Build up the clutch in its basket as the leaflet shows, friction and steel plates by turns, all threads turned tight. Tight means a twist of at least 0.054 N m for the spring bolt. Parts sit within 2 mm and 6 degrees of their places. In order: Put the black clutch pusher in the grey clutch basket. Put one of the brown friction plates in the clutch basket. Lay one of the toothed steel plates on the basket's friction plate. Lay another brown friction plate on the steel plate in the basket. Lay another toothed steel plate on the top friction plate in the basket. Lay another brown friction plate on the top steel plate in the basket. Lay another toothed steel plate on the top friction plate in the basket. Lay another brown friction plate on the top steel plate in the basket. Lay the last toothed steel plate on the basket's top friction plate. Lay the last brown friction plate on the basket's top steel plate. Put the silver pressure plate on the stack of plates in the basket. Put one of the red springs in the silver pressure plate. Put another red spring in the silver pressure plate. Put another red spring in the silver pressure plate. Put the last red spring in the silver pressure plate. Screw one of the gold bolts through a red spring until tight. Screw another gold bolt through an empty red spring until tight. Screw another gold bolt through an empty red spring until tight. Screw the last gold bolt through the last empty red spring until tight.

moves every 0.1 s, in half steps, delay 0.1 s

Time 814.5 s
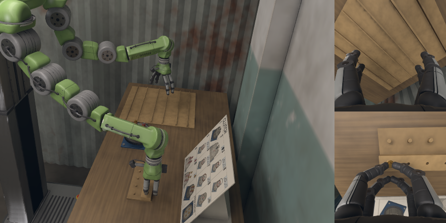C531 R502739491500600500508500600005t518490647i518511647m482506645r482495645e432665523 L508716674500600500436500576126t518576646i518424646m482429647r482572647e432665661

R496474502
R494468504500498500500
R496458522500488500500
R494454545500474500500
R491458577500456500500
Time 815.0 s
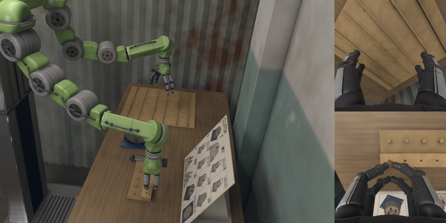C531 R502731493500600500505500600005t518490647i518511647m482506645r482495645e431666524 L508716674500600500436500576126t518576646i518424646m482429647r482572647e432665661

R487468604500440502500
R484474618500430502500
R482474620500428502500
R482474620500428502500
R482476616500428502500
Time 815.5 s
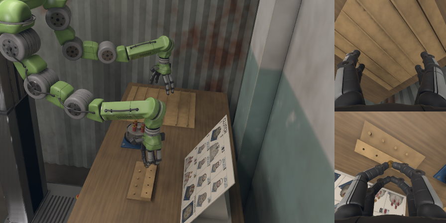C531 R499723519501600500453501588005t518491647i518511647m482506645r482495645e424672538 L508716675500600500436500576126t518576646i518424646m482429647r482572647e432665661

R480476616502428502500
R480476614502428502500
R478476614502428502500
R478480612500428502500
R477484610500428500500
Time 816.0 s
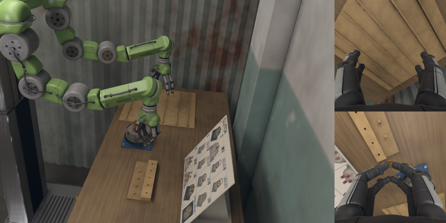C531 R494716549500600500409500541005t518491647i518511647m482506645r482495645e418672551 L508716675500600500436500576126t518576646i518424646m482429647r482572647e432665661

R477488608502430500500
R477492606502430502500
R477496602502430502500
R478498596502434500500
R479500588502440500500
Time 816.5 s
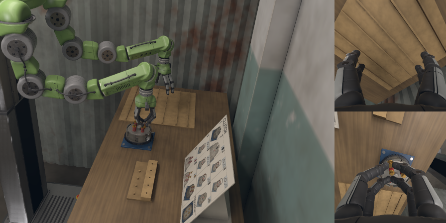C531 R488714578500600500403500477005t518491647i518511647m482506645r482495645e415669562 L508716675500600500436500576126t518576646i518424646m482429647r482572647e432665661

R484504570500452500500
R488510549500464500500
R492514525502480500500
R495516506
R498510498
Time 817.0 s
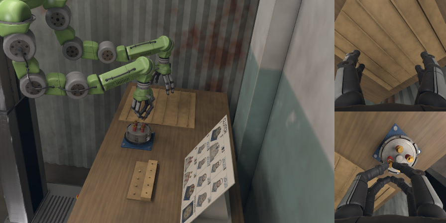C531 R485716595500600499419499441005t518491647i518512647m482506645r482495645e414669569 L508716675500600500436500576126t518576646i518424646m482429647r482572647e432665661

R498504496
R498500496
hold
hold
hold
hold
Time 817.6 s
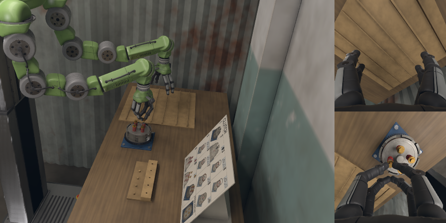C531 R485718595500600500419500441005t518491647i518512647m482506645r482495645e414670569 L508716675500600500436500576126t518576646i518424646m482429647r482572647e432665661

R498500496
hold
R498500496
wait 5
R498498500
R498500502498500500500
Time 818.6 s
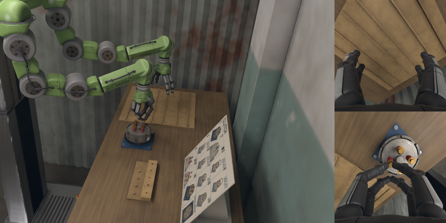C531 R485718595500600500419500441005t518491647i518512647m482506645r482495645e414670569 L508716675500600500436500576126t518576646i518424646m482429647r482572647e432665661

R498502502
R498504500
R498506498
R498506496
R498508496
